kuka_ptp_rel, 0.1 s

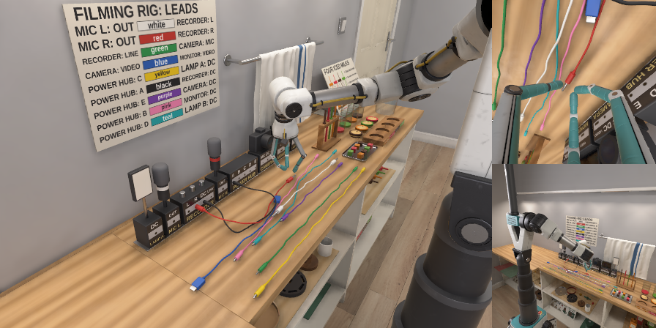R joints 38 48 -61 101 43 -93 48, 532 -355 59, 5 -26 -96, 100 -1 5, 16, tips 0 -29 200, 6 3 200, -6 3 200. Torso joints 465. Base. Camera 48 555 600, 52 -72 -46, -81 -59 0

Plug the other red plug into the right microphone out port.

PTP_REL {A1 -0.33, A2 -0.47, A3 -0.28, A4 -0.99, A5 -0.51, A6 0.81, A7 -0.13}
